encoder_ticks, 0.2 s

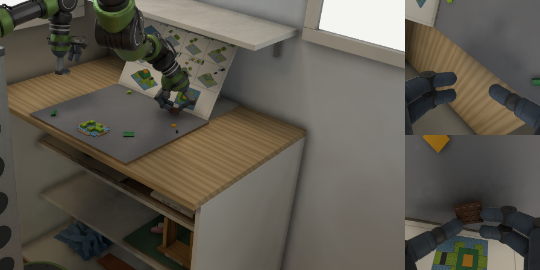R joints -27 23 49 -44 -65 -66, 601 -26 28, 23 14 -96, -44 90 3, 19, tips 0 -20 129, 12 18 131, -12 15 130. L joints 2 -17 116 4 -108 24, 402 250 142, 46 21 -87, -78 -37 -50, 38, tips 0 28 130, 12 -27 131, -12 -26 131. Torso joints 741. Base. Camera -642 -1063 779, 71 53 -46, 62 -78 8
1737,2307,2600,1551,1309,1301,19,0,-20,129,12,18,131,-12,15,130,2067,1859,3368,2096,817,2326,38,0,28,130,12,-27,131,-12,-26,131,741,0,0,2048

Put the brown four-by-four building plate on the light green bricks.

1664,2145,2827,1511,1345,1249,16,0,-18,129,12,15,130,-12,15,130,2067,1858,3369,2096,817,2326,38,0,28,130,12,-27,131,-12,-27,131,741,0,0,2048
